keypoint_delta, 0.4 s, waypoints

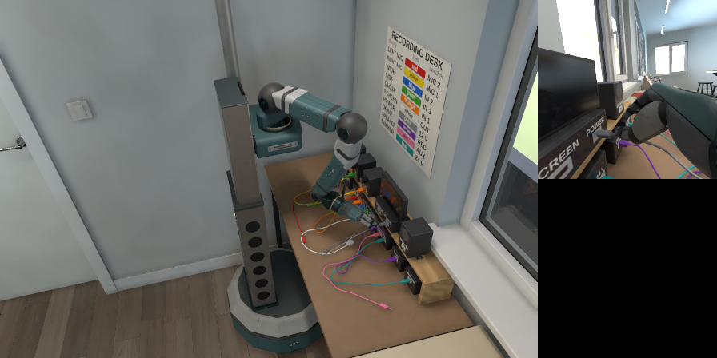R 300 1060 1085, 82 55 -15, 9 -38 -92, 8, tips 15 31 125, 16 63 125, 7 44 74. Base. Camera 1219, -5 60 80, 100 9 0

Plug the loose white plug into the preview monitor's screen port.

R506480493480524514481533520t500500500i500500500m500500500 B500500500
